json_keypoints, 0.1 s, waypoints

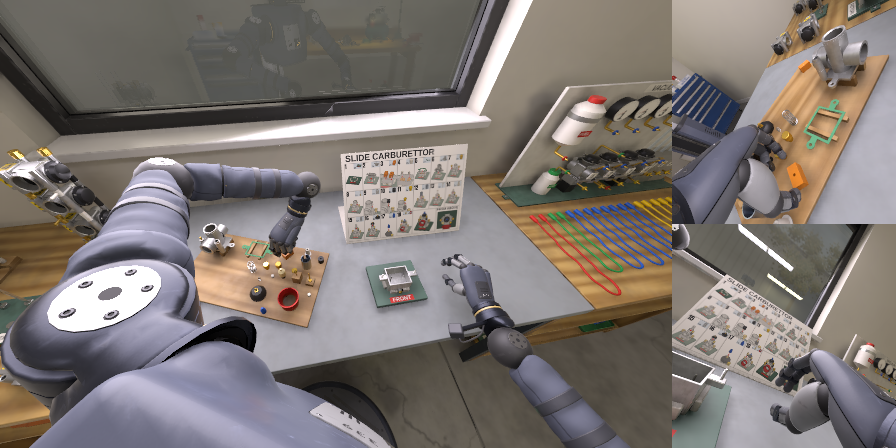R 562 -48 71, 52 49 -70, 64 32 70, 23, tips 15 28 125, 24 66 125, 6 65 125, -10 40 66, -21 40 59. L 385 401 54, 0 0 -100, 99 -15 0, 29, tips 15 -17 124, 15 -77 125, 6 -43 74, -10 -40 66, -22 -39 60. Base. Head 32 48. Camera 117 42 633, 56 36 -74, 54 -84 0
{"right": {"points": [499.1, -107.4, 155.2, 547.9, -55.2, 56.4, 575.3, -41.8, 86.2], "thumb": [14.5, 28.0, 124.5], "index": [23.9, 65.9, 125.1], "middle": [6.0, 65.5, 125.4], "ring": [-10.0, 39.8, 66.2], "little": [-21.3, 39.5, 59.1]}, "left": {"points": [385.4, 400.6, 174.0, 409.4, 397.2, 54.0, 361.4, 404.4, 54.0], "thumb": [14.7, -16.6, 124.3], "index": [15.1, -76.9, 125.4], "middle": [5.9, -43.3, 74.0], "ring": [-9.9, -40.2, 66.3], "little": [-21.5, -38.6, 60.0]}, "base": [0.0, 0.0, 0.000], "head": [0.566, 0.838]}

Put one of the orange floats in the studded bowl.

{"right": {"points": [499.3, -106.9, 155.9, 548.0, -54.8, 57.1, 575.5, -41.3, 87.0], "thumb": [14.6, 27.9, 124.6], "index": [24.0, 65.7, 125.1], "middle": [5.9, 65.7, 125.4], "ring": [-10.1, 39.9, 65.5], "little": [-21.0, 39.6, 59.1]}, "left": {"points": [384.9, 400.7, 167.5, 409.5, 397.2, 47.5, 360.9, 404.4, 47.4], "thumb": [14.7, -16.3, 124.7], "index": [15.0, -77.1, 125.4], "middle": [5.9, -43.2, 74.2], "ring": [-9.7, -40.3, 66.4], "little": [-21.3, -38.6, 60.1]}, "head": [0.555, 0.838]}
